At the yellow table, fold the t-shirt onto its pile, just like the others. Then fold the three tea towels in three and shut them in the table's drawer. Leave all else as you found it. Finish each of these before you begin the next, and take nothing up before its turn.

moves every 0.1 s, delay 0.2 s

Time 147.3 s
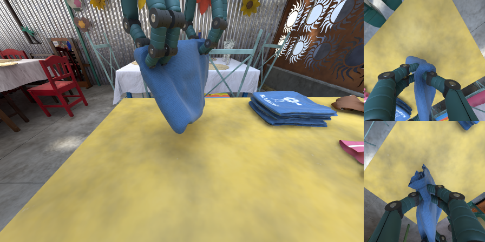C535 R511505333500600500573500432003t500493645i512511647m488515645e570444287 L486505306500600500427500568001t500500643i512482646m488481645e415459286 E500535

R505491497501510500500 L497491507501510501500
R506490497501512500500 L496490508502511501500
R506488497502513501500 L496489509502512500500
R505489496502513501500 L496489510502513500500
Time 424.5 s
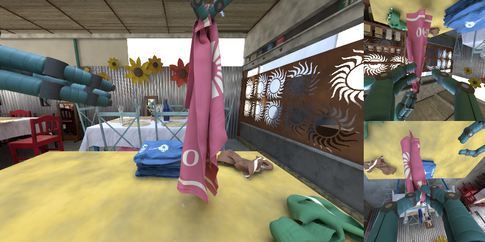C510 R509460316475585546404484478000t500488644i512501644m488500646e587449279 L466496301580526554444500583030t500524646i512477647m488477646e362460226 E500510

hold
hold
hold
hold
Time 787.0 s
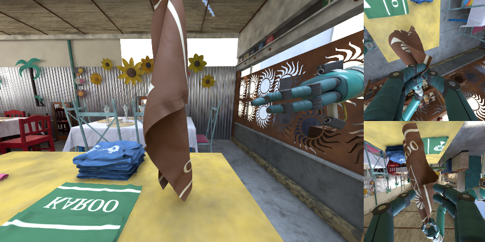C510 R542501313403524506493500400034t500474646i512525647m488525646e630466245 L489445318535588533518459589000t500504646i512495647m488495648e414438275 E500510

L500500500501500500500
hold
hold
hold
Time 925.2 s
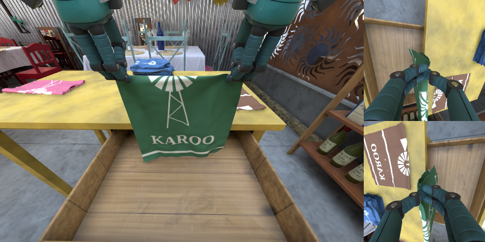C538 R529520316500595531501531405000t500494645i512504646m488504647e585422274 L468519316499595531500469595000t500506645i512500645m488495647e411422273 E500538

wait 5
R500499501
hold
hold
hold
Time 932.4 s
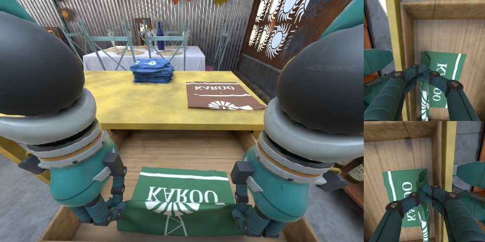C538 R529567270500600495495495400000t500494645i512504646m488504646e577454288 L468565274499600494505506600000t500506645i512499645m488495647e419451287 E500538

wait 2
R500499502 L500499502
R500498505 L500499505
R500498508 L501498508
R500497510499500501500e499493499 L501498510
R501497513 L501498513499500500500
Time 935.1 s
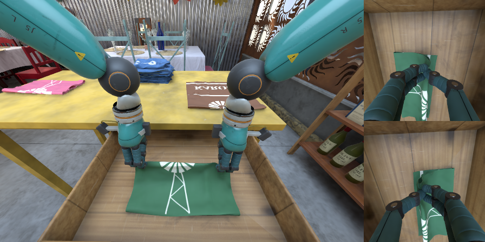C538 R530581302500599490495490401000t500494645i512503646m488504646e576467288 L469579306499599490504510599000t500506645i512499645m488495647e424467289 E500538

R501515506 L500515506503500500500
R500513505502500500500 L500513505
R500511503502500500500 L500512503502500500500
R501508502502500500500 L500508502
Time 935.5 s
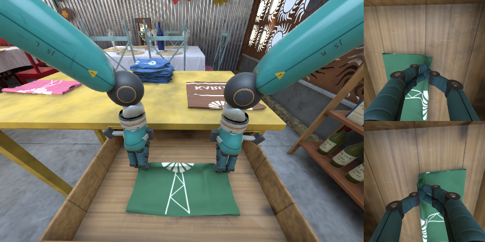C538 R530586305500600492496492400000t500494645i512503646m488504646e574472289 L469585308499600493505507600000t500506645i512499645m488495647e426472289 E500538

R500505502 L500505501
L500503501
hold
hold
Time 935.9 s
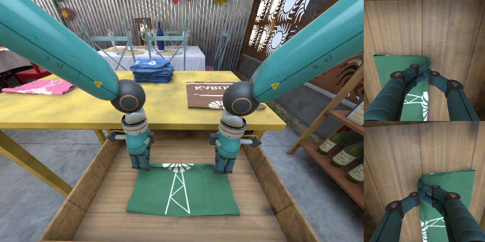C538 R530589306500600495496495400000t500494645i512504646m488504646e573473289 L469588309499600494505506600000t500506645i512499645m488495647e426474289 E500538

hold
R500501500 L501500500
R500502501501500500500 L501501501501500500500
R500502501 L500502501
R500502501501500500500 L500503501502500499500
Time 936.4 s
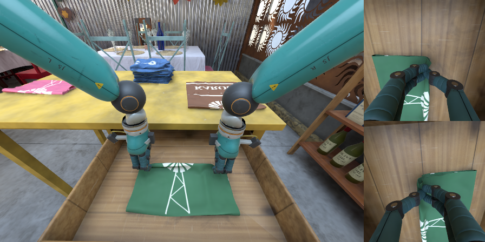C538 R530590306500600496496496400000t500494645i512504646m488504646e573473289 L470589309499600495504505600000t500506645i512499645m488495647e427475289 E500538

R500503502502500500500 L500503502
R500503501 L499502502501500500500
R500502501501500500500 L500502502501500500500
hold
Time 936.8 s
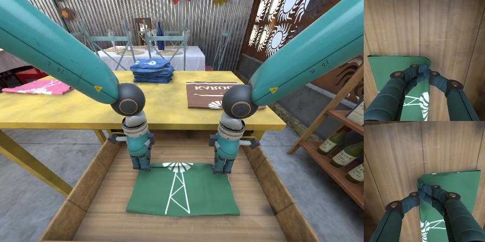C538 R530591306500600497496497400000t500494645i512504646m488504646e573474289 L469590310500600497504503600000t500506645i512499645m488495647e427475289 E500538

R500501501 L500501500501500500500
hold
hold
hold
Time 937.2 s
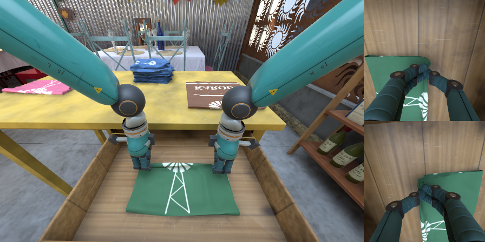C538 R530591307500600498496498400000t500494645i512504646m488504646e572474289 L470590310500600498504502600000t500506645i512499645m488495647e427475289 E500538

Rt500522487i500484492m500483491 Lt500480488i500514492m500517491
Rt500509494i500496496m500495496 L500500501t500492494i500502497m500506495
R500500501501500500500t500493499i500509500m500508499 Lt500507500i500488501m500492499
Rt500487500i500514500m500513500 L500500501501500500500t500513501i500483502m500487500
R500499501501500500500t500486501i500514501m500514501 L500500501t500515502i500484502m500487501
Rt500492501i500508501m500508501 Lt500508501i500491501m500492501
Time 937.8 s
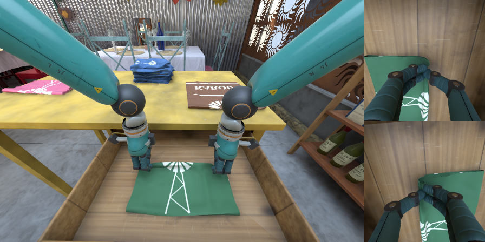C538 R530591307500600499496499400010t500486645i512513646m488513646e572474289 L470590311500600499505501600010t500514645i512488646m488487646e427475289 E500538

Ri500503501 L500500501i500497500m500497500
R500500501 L500500501501500500500
Rt500501500
Ri500499500
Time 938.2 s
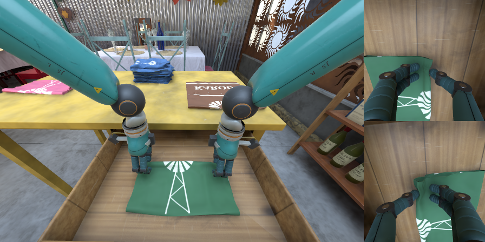C538 R530591307500600499496499400020t500481645i512518647m488518646e572474289 L470590311500600500505500600020t500519645i512483647m488482646e427475289 E500538

hold
R500500500501500500500
hold
hold
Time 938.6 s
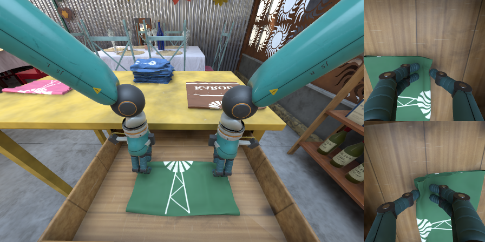C538 R530591307500600500496500400019t500482645i512517647m488518646e572474289 L470590311500600500505500600020t500519645i512483647m488482646e427475289 E500538

hold
R500501502501500500500e495497501 L500501502501500500500
R500501504503500499500e495497501 L500501504503500500500
R501501506505500499500e498500500 L500502506505500500500
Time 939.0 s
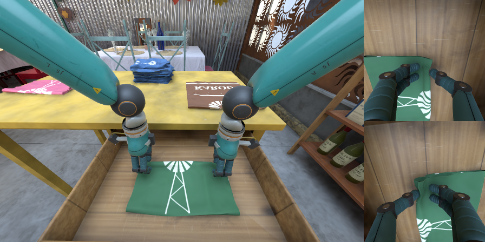C538 R530591308500600501496501400019t500482645i512517647m488518646e571473289 L470590311500600501505499600020t500519645i512483647m488482646e427475289 E500538

R501503508507500500500e501502500 L501502508507500500500
R501503511508500500500e504505499 L501502511508500500500
R501501512508500500500 L501501512508500499500
R500495510507500500500 L501495510507500499500e496499499
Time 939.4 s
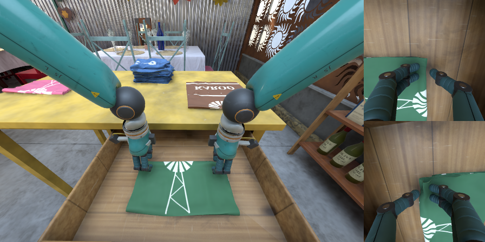C538 R530592312500599512496512401019t500482645i512517647m488518646e572474289 L470591316500599512505488599020t500519645i512483647m488482646e429474289 E500538

R500491506504500500500 L500491506504500500500e492497499
R500487502 L499488502
R500486499 L500486499
R500485497 L500485497
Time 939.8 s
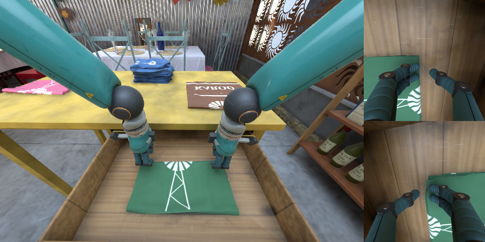C538 R530588315500599517496517402019t500482645i512517647m488518646e573471289 L470587318501599517505483598020t500519645i512483647m488482646e427472289 E500538

R500487494499500500500 L500487493499500500500
R500487493 L499487492499499500500
R500488491499499500500 L499488490499499500500
R499489491499499500500 L500489490
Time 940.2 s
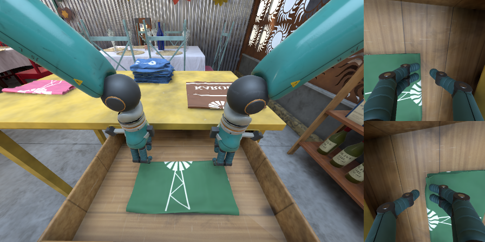C538 R530582312500599516495516401019t500482645i512517647m488518646e575466289 L470582316501599516504484599020t500519645i512483647m488482646e425467289 E500538

R499489491 L500489489499500500500
R500489491499500500500 L500489489
R500489492e500488500 L499488490499499500500
R500488493499499500500e499487500 L499488491
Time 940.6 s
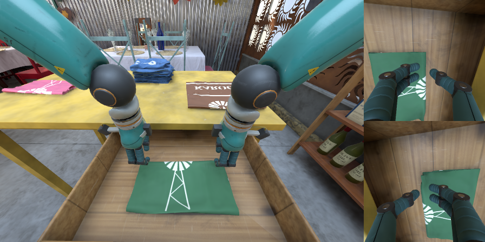C538 R530577308500599515496515401019t500482645i512517647m488518646e577462288 L470577311501599515504485599020t500519645i512483647m488482646e423463289 E500538

R499487493e502489499 L499488492499500500500
R500486494499499499500 L500486494499500500500
R500486495 L500486494499499500500
R500486496499500500500 L499486493499499500500
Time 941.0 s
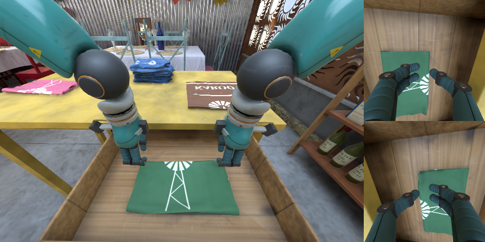C538 R530572305500599514498514401019t500482645i512517647m488518646e577457288 L469571307501599514503486599020t500519645i512483647m488482646e421458288 E500538

R500487495499500500500 L499486494499499500500e499486498
R499486496499499500500 L500486494
R500486496 L500486495499500501500
R500486496499499500500 L500486495
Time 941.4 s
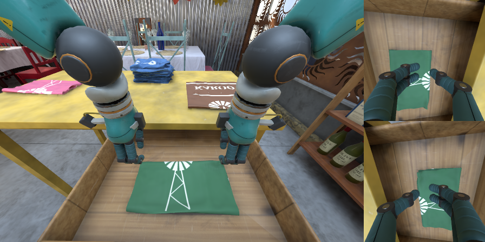C538 R530565303500599513498513401019t500482645i512517647m488518646e579452287 L469564304501599513502487599020t500519645i512483647m488482646e419452287 E500538

R500485497 L500485496499499500500
R500485497499499500500 L499486496
R499485497e501486497 L500486496499499500500
R499486497e500486497 L500485496
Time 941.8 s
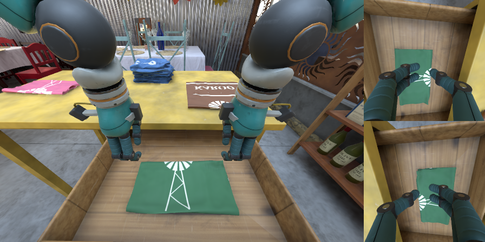C538 R530559302500599512500512401019t500482645i512517647m488518646e581447286 L469559303500599512501488599020t500519645i512483647m488482646e418447286 E500538

R500486498499500500500 L500485496499499500500
R500487499 L500487497
R500490499499499500500 L500490498
R500493499 L500493499
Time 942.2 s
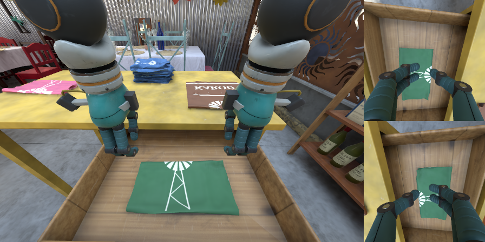C538 R530553301500599511500511401019t500482645i512517647m488518646e581442284 L469552301500599511500489599020t500519645i512483647m488482646e416443284 E500538

R500495499 L500495500
R500497500
L499499500
hold
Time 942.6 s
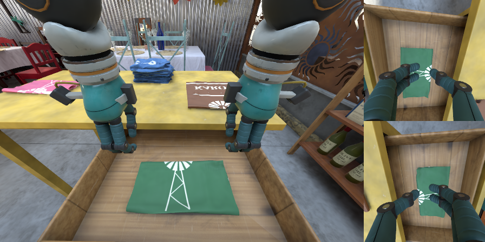C538 R530551301500599510501510401019t500482645i512517647m488518646e582441284 L469550301500599511500489599020t500519645i512483647m488482646e416441284 E500538

hold
R503498502 L503498502
R507496504 L507496504
R511494507 L511494507
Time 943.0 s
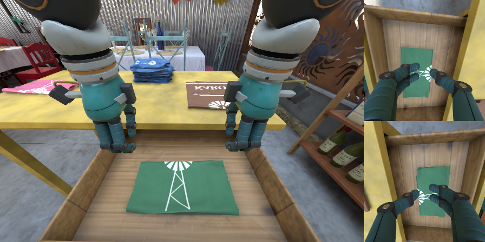C538 R530550301500599510500510401019t500482645i512517647m488518646e583440283 L470549301500599511500489599020t500519645i512483647m488482646e416441284 E500538

R514492509 L515493509e513496502
R517490513 L518491513
R520489516 L521489516
R522491517 L522491517
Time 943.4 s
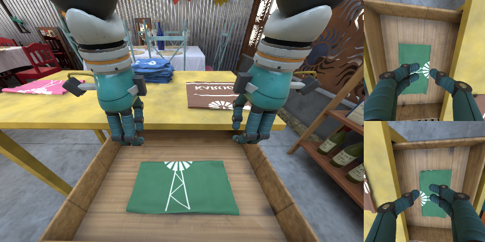C538 R536547305500599510500510401019t500482645i512517647m488518646e588438280 L475547305500599511500489599020t500519645i512483647m488482646e421440284 E500538

R522491518 L523491518501500500500
R522492519 L523493519
R522494520 L522494520
R522497521e508501496 L521497521
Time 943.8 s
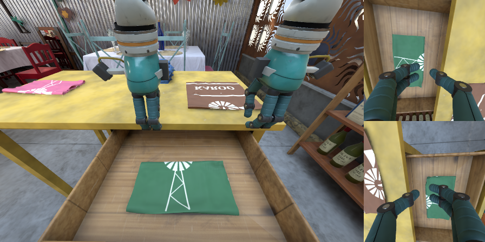C538 R547543314500600510500510400019t500482645i512517647m488518646e595438277 L486543314500599511500489599020t500519645i512483647m488482646e428441286 E500538

R521499522 L520499522501500499500
R520500522 L520501523
R519501522 L519502523501500499500
R519503523 L519502523501500499500
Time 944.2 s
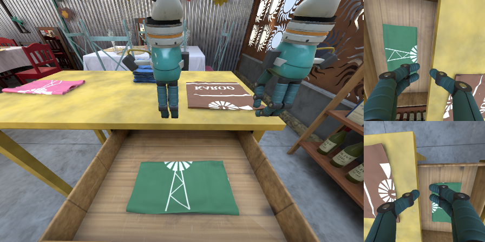C538 R556542323500600509500509400019t500482645i512517647m488518646e598439275 L495542324501599512499488599020t500519645i512483647m488482646e436446288 E500538

R518503524 L518503524
R517504524 L518504525501500499500
R517505524 L517504525
R516505524 L516505524501500499500
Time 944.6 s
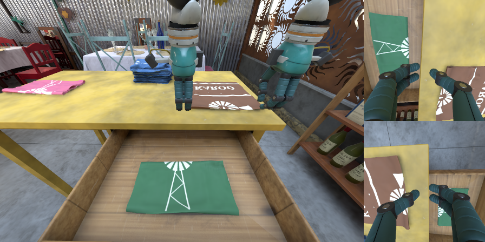C538 R563544333500600509500509400019t500482645i512517647m488518646e599444276 L503543334502599513499487599020t500519645i512483647m488482646e444453290 E500538

R515507525499500500500 L515506525501500498500
R512511524 L513511524501500498500
R510516522 L511515522
R508516517 L508516517501500499500
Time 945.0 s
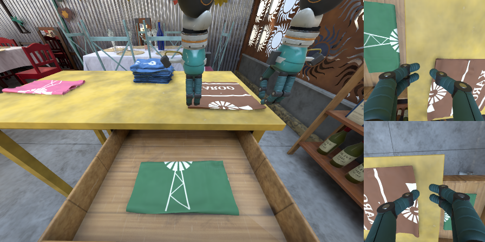C538 R569548344499600508501508400019t500482645i512517647m488518646e597452279 L509547345504599513499487599020t500519645i512483647m488482646e454463289 E500538

R505515513 L506514513
R503512509 L504511509
R502509506 L502508506
hold
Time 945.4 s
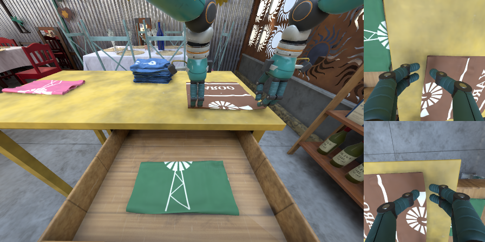C538 R571554349500600508501508400019t500482645i512517647m488518646e593459282 L511552349505599513499487599020t500519645i512483647m488482646e463473287 E500538

R500501501 L500501501
hold
hold
R501502500 L500502501500501500500
R502503501 L501503503
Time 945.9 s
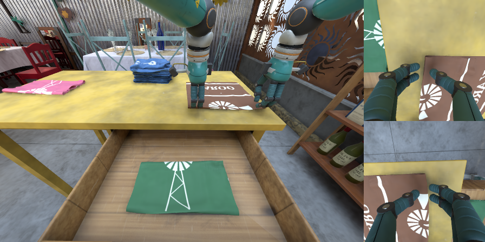C538 R572555350500600508501508400019t500482645i512517647m488518646e593461283 L511554350505599514499486599020t500519645i512483647m488482646e465474286 E500538

R503504501 L501504504
R503504501 L501504504500501500500
R502504501 L501504504
R502503501 L501503503
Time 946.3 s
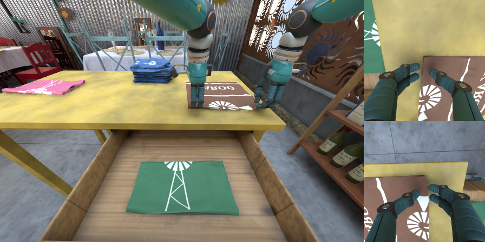C538 R573556350500600508501508400019t500482645i512517647m488518646e593462283 L512555352505599513500487599020t500519645i512483647m488482646e469478284 E500538

hold
hold
hold
R500502500 L500501500
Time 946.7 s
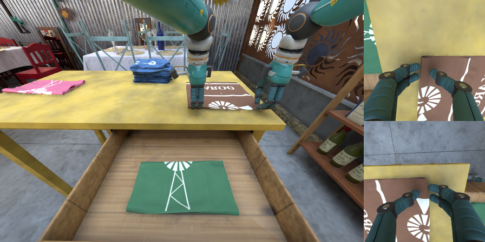C538 R573557350499600508501508400019t500482645i512517647m488518646e593463283 L512556352505599513501487599020t500519645i512483647m488482646e472480282 E500538

R500503500 L500503500
R500505500 L501505500
R500507500 L501506500e502504499
R500507500 L500505500e500503500
R500504500 L499504501e504505497
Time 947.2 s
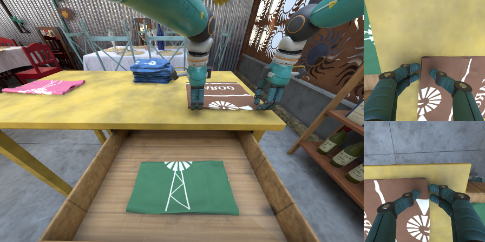C538 R573559350499600508501508400019t500482645i512517647m488518646e592464283 L512558352505599513501486599020t500519645i512483647m488482646e474482281 E500538

R500503501 Le505504496
Li500499501e502502498
Ri500501501 L500502501
Li500498501e499501500
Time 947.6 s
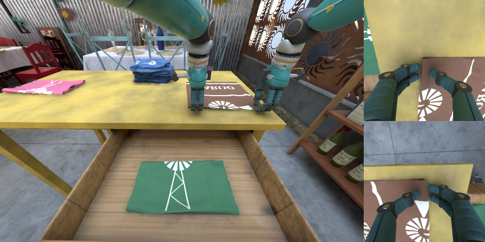C538 R573559350500600508501508400018t500482645i512517646m488517646e592464283 L512558352505599513501486599019t500519645i512484646m488482646e475483280 E500538

Rm500500501
Ri500502501 Li500497502
hold
Rt500504500i500498501m500496500 Lt500496500i500501501m500503500
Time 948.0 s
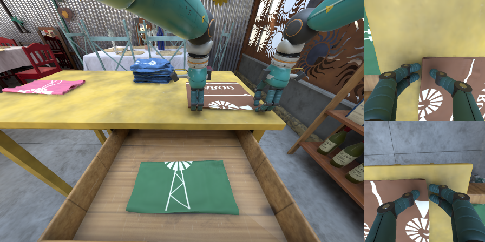C538 R573559350500600508501508400018t500482645i512517646m488517646e592464284 L512558352505599513501487599019t500519645i512484646m488482646e475483280 E500538

Ri500496500m500495500 L500503501t500495500i500503501m500504500
Rt500504500 Lt500495500i500504500m500504500
Rt500504500i500496500m500495500 Lt500495500m500504500
Rt500504500m500496500 Lt500495500i500503501m500504500
Rt500504500i500497501m500496500 Lt500495500i500503501m500504500
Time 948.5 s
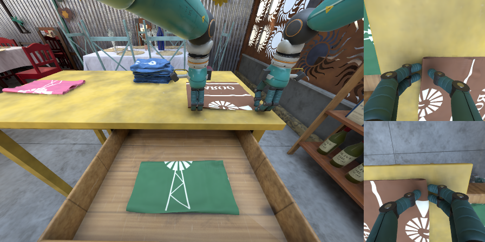C538 R573559350500600508501508400009t500486645i512513646m488512646e592464284 L512558352505599513501487599010t500513645i512488646m488486646e475483280 E500538

Rt500504500i500497501m500496500 Lt500495500i500503501m500504500
Rt500505500i500497501m500496500 Lt500495500i500503501m500504500
Rt500505500i500496500m500496500 Lt500495500i500504500m500504500
Rt500505500i500496500m500495500 Lt500495500i500504500m500505500
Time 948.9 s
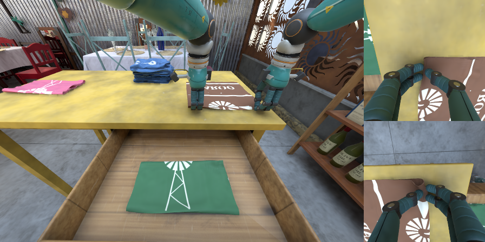C538 R573559350500600508501508400001t500491646i512510646m488508647e592464283 L512558352505599513501487599000t500508646i512492646m488491646e475483280 E500538

Rt500506500i500495500m500494500 Lt500494499i500505500m500505500
Rt500501499i500495500 Lt500498499m500506499
Ri500494500m500493499 Li500506500m500508499
Ri500493499 Lt500492496i500504498m500506497
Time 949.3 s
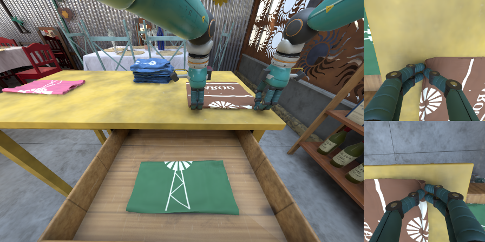C538 R573559350500600508501508400000t500492647i512507647m488506648e592464284 L512558352505599514501486599000t500508647i512493647m488493648e475483280 E500538

Rt500507497i500496498m500495497 Lt500481491i500511495m500512494
Rt500517492i500489494m500488493 Lt500472485i500517491m500518490
Rt500525487i500483491m500482490 Lt500471482i500520489m500521488
Rt500526484i500481489m500479488 Lt500472483
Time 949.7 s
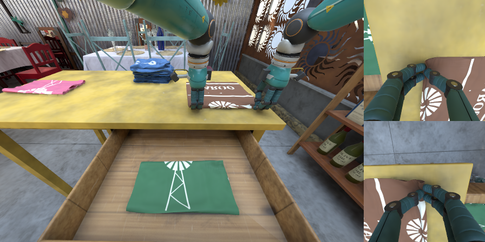C538 R573559350500600508501508400000t500493646i512505647m488504647e592464283 L512558352505599513501486599000t500507647i512494647m488494647e475483280 E500538

Rt500522487 Lm500521489
Rm500481489 Li500519490
Ri500487493
hold
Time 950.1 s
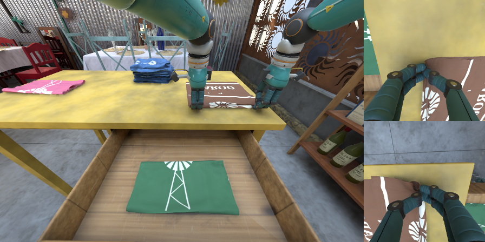C538 R573559350499600509501509400000t500499643i512498644m488503646e592464283 L512558352505599514501486599000t500506646i512495646m488494647e475483280 E500538

R501502500i500488493 L499501501
R501500500501500499500 L499499501
R501497500 L500497501501500500500
R501495500502500500500 L500494501
R500492500m500483491 L499492500
R500490501502500500500 L499490499501500500500
